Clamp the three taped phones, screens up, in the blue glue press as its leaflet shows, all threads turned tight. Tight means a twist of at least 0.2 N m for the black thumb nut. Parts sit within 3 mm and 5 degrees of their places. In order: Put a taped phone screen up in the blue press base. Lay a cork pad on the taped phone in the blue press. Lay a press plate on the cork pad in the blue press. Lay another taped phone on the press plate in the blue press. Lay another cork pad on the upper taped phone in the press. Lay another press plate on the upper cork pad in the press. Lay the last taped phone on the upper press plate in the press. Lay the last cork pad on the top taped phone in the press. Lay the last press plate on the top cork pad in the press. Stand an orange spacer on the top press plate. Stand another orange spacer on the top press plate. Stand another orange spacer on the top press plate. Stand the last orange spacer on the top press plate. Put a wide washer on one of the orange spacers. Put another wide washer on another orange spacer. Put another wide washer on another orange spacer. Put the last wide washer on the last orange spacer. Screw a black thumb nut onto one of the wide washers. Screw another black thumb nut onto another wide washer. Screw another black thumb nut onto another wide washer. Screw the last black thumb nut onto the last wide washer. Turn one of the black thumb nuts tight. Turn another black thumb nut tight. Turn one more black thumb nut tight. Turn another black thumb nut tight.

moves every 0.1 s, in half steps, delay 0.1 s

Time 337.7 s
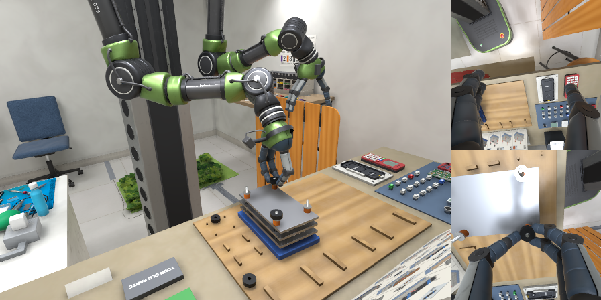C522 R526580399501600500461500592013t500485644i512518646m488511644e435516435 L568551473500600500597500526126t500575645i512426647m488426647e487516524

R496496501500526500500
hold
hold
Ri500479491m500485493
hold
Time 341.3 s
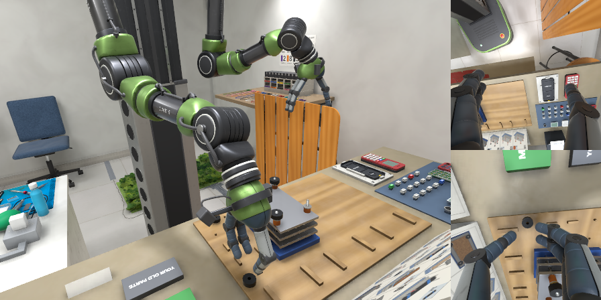C522 R504588342500600500451500587030t500476645i512523646m488523647e436514419 L567551473500600500597500526126t500575645i512426647m488426647e487516524

hold
R498498501500500500500
hold
R498498501
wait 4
R500498500
hold
R501498502
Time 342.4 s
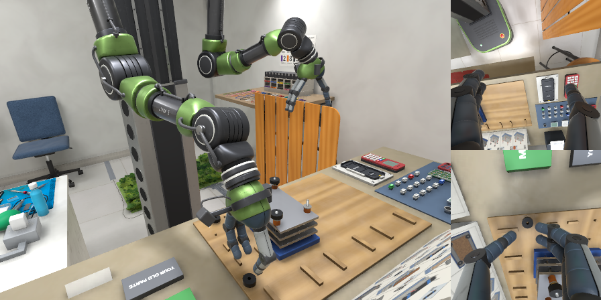C522 R504588342501600500451500587030t500476645i512523646m488523647e436514419 L567551473500600500597500526126t500575645i512426647m488426647e487516524

hold
hold
hold
R498516501
R500534503
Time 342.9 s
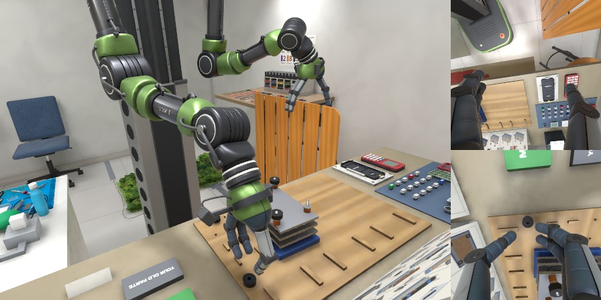C522 R504588342501600500451500587030t500476645i512523646m488523647e437514419 L567551473500600500597500526126t500575645i512426647m488426647e487516524

R500552503
R501556502
R500552500
R498540501
R497524503
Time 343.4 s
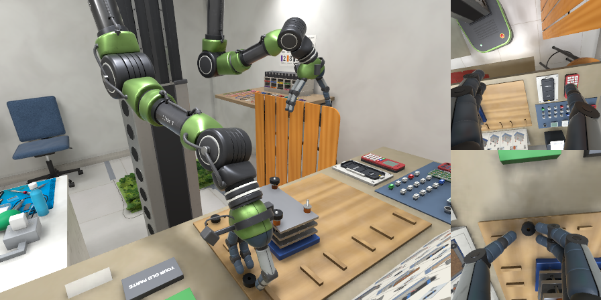C522 R504598342500600500451500587030t500476645i512523646m488523647e439512417 L567551473500600500597500526126t500575645i512426647m488426647e487516524

hold
R498502501
Rt500504500i500497500m500495500
Rt500505500i500496500
Rt500505500m500494500
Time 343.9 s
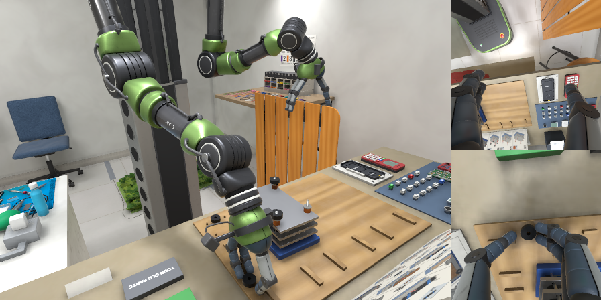C522 R504600342501600500451500587027t500478645i512522646m488522647e440512416 L567551473500600500597500526126t500575645i512426647m488426647e487516524

Rt500505500i500496501m500494500
Rt500505500i500496500m500494500
Rt500505500i500495500m500494500
Rt500502499i500498499m500498499
Rt500505498i500496499m500496498
